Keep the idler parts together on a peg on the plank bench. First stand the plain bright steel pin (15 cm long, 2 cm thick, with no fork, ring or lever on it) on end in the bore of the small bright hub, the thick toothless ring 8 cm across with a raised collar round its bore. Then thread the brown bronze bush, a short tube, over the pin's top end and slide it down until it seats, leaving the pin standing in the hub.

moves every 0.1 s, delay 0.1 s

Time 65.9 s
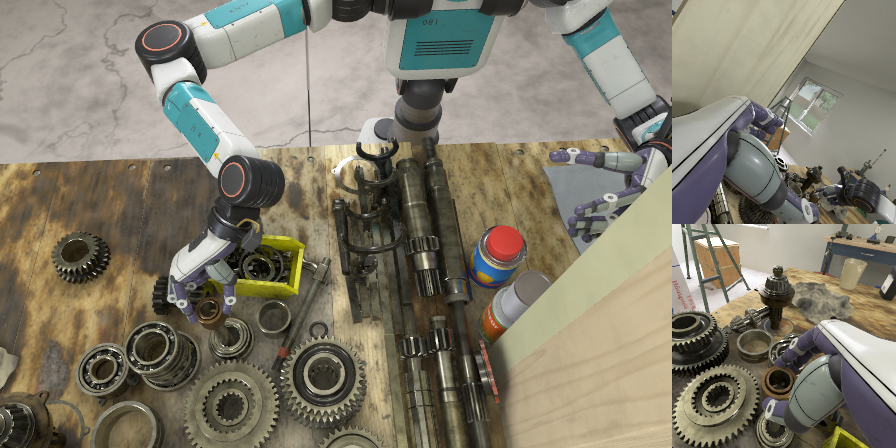C561 R450683316511585448402500480035t515520622i523570623m505571622r492528565l483531557e429651417 L577634342401510504506525597093t515510622i521397619m504395623r487394619l472398598e655693417

L500500500
hold
R501498500
R500499500
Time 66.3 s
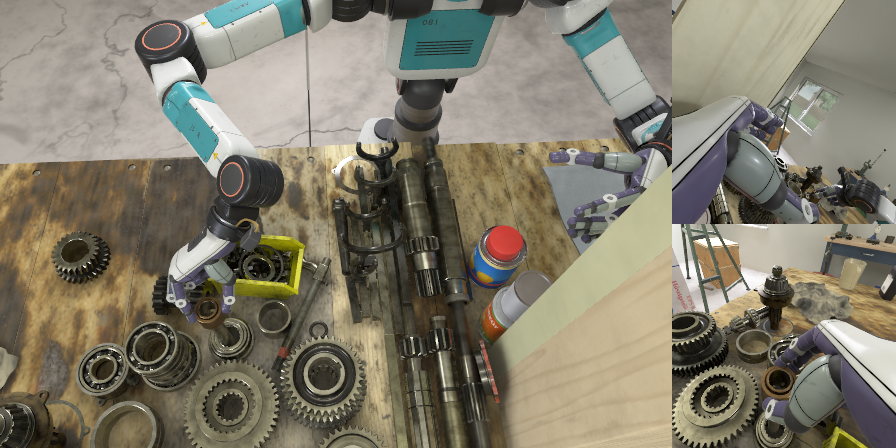C561 R450683316511585448402500480035t515520622i523570623m505571622r492528565l483531557e429651417 L577634342401510504506525597093t515510622i521397619m504395623r487394619l472398598e655693417

R500500500
R500501501
R500501501
R500501501
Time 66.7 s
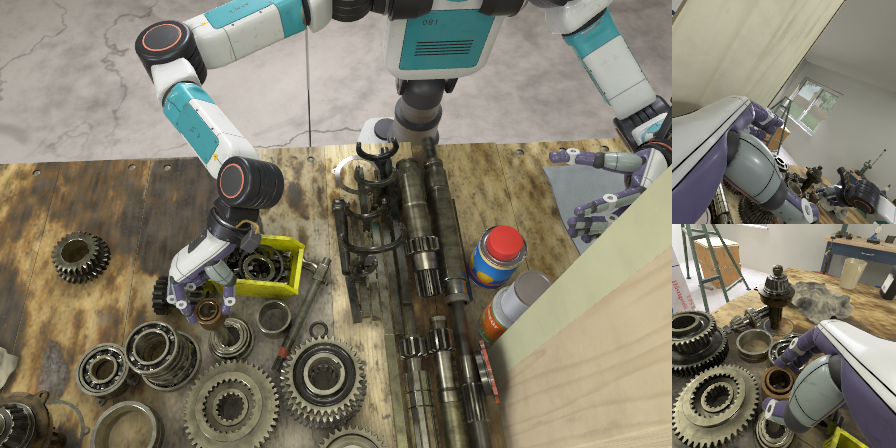C561 R450684316511585448402500480035t515520622i523570623m505571622r492528565l483531557e429651417 L577634342401510504506525597093t515510622i521397619m504395623r487394619l472398598e655693417

R500501501 L500499501
R500502501
R500502501t503529490m501486496r500501498
R500502501
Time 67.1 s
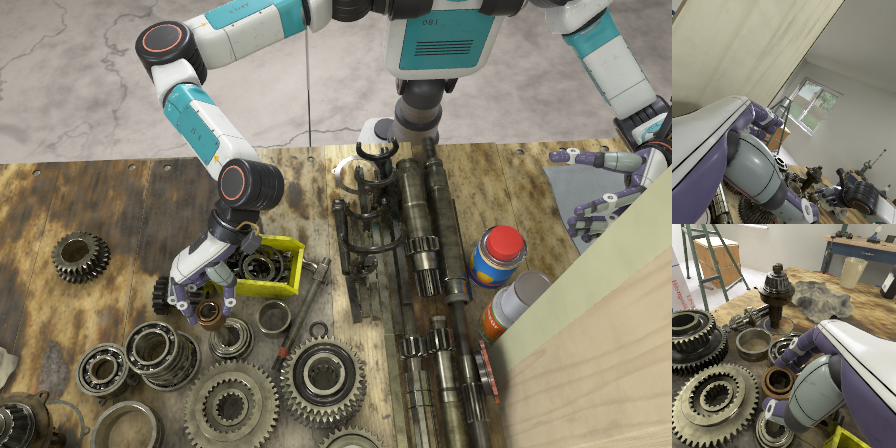C561 R450685316511585448402500480035t515520622i523570623m505571622r492528565l483531557e429652417 L577634342401510504506525597093t515510622i521397619m504395623r487394619l472398598e655693417

hold
R500499501
hold
R501499500501500501500 L501500500
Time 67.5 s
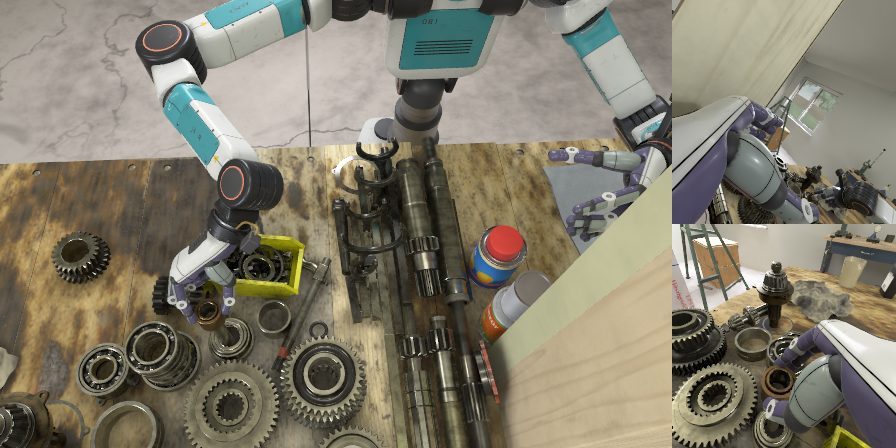C561 R450686316511585448402500480035t515520622i524570623m507572623r492529564l483531557e429652418 L577634343401510504507525597093t515510622i521397619m504395623r487394619l472398598e655693417

R502499500 L501500500
R501498500500500500500
R500499500
R500504501
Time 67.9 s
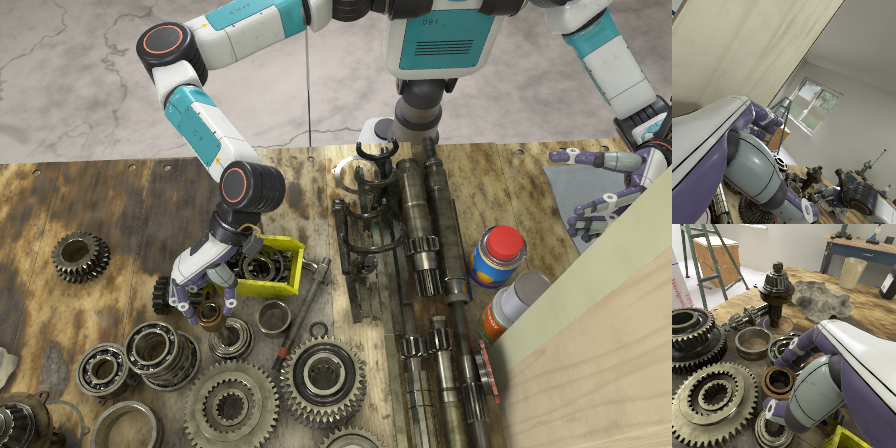C561 R450686316511585449402500480035t514520622i524570623m507572623r492529564l483531557e429652417 L577634342401510504506525597093t515510622i521397619m504395623r487394619l472398598e655693417

R500509501
R499515502
R499520501
R500524501
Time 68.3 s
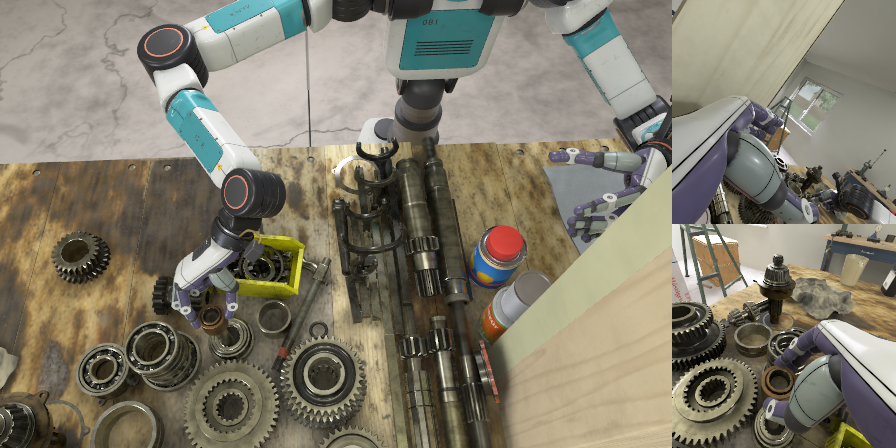C561 R450692316511585449402500480035t514520622i524570623m507572623r492529564l483531557e429653417 L577634343401510504506525597093t515510622i521397619m504395623r487394619l472398598e655693417

R501527500
R500528501 L501499500
R500527501e501506500
R500524501t505529490i498484496m499485494e502504498
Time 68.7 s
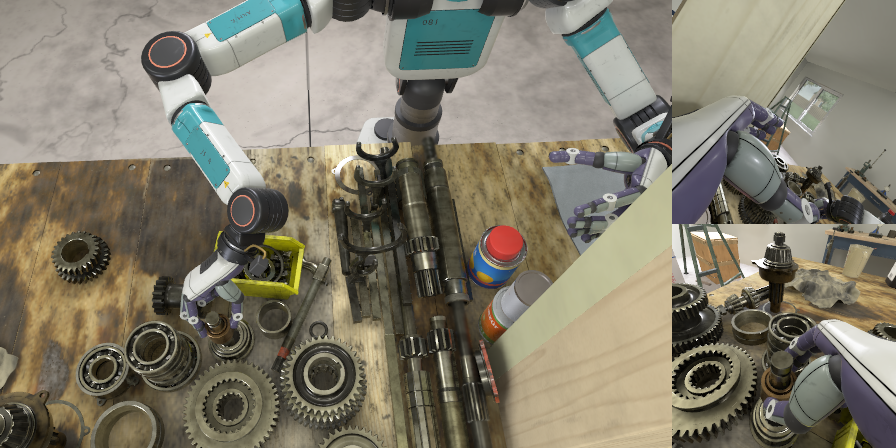C561 R450704316510585449402500480035t514520622i524570623m507572623r492529564l483531557e430657417 L577634342401510504506525597093t515510622i521397619m504395623r487394619l472398598e655693417

R500520500
R500514501
R500508501
R500504501
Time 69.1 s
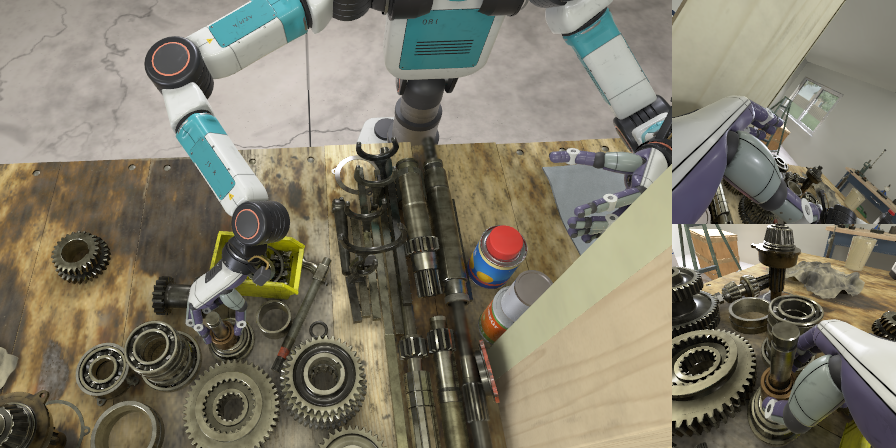C561 R450712316511585449402500480035t516520622i524570623m507571623r492529564l483531557e430659417 L577634342401510504506525597093t515510622i521397619m504395623r487394619l472398598e655693417

R500503501
hold
hold
hold
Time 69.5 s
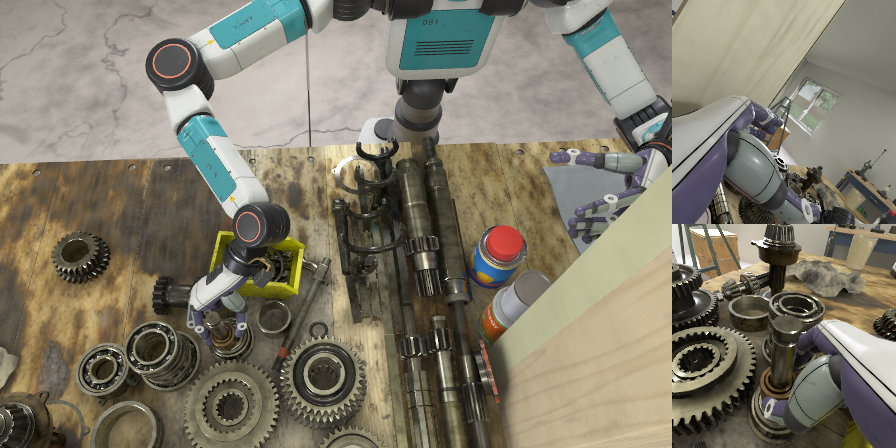C561 R450714316510585449402500480035t516520622i524570623m507571622r492529564l483531557e431660416 L577634342401510504506525597093t515510622i521397619m504395623r487394619l472398598e655693417

R500499500
R500500500t502523494i498488498m499490497 L499500500
Rt501508498i499496499m500497499r500500499
Rt500499500i500501500m500501500r500499500
